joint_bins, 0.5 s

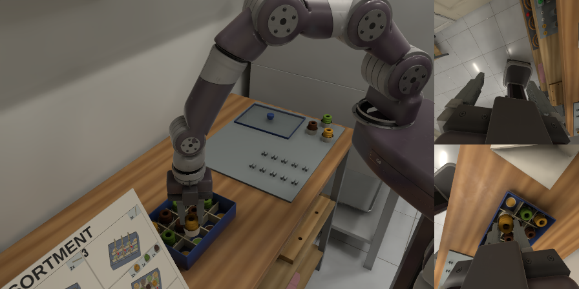R joints 10 46 26 80 -1 28 -81, 489 -268 112, 0 -1 -100, 95 -32 0, 30. L joints 7 24 9 111 0 36 -7, 426 232 267, 0 0 -100, 0 -100 0, 94. Torso joints 808. Base. Camera 682 311 727, -34 -76 -56, -91 40 0

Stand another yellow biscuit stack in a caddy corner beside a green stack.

122 143 121 110 129 137 119 66 128 128 128 128 128 128 128 255 128 128 128 128
